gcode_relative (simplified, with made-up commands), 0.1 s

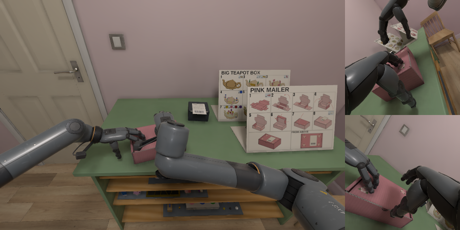R 562 31 949, 42 6 -91, 90 13 42, 85, tips 17 -4 123, 28 97 125, 6 97 124, -17 98 121. L 559 161 859, 12 -37 -92, -34 86 -39, 96, tips 16 13 122, 29 -107 123, 6 -111 124, -18 -108 121. Base. Camera 137 -2 1320, 82 -2 -57, -3 -100 0

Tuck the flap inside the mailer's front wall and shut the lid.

T1 G91 G1 X0.0 Y0.0 Z0.0 A0.0 B0.0 C0.0 S85.5
T2 M100 (middle) 0.0 2.1 0.1
